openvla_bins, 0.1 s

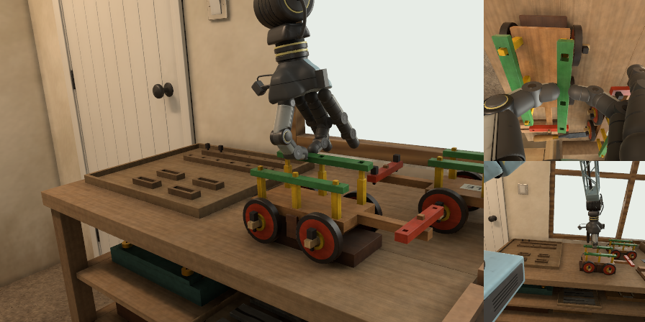R 124 -11 835, 18 97 18, 70 -26 66, 11, tips 0 -19 158, 30 100 174, 0 16 160, -30 108 171. Camera 1181, -6 -96 -26

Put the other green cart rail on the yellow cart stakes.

129 129 128 128 128 128 1 128 128 128 128 128 128 128 128 128 128 128 128
